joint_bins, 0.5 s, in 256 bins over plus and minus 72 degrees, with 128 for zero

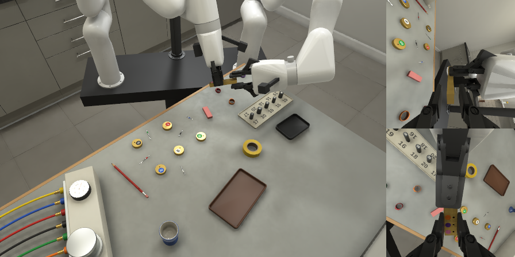R joints 83 2 -31 113 -15 43 -16, 429 102 175, 38 19 -91, 91 -25 33, 21. L joints 94 -33 -93 126 41 74 -47, 447 167 171, -25 -93 -28, -38 -18 91, 30. Camera 1107 -63 757, -63 8 -77, 12 99 0

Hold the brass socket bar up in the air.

128 128 128 128 128 128 128 0 128 128 128 129 128 127 128 86
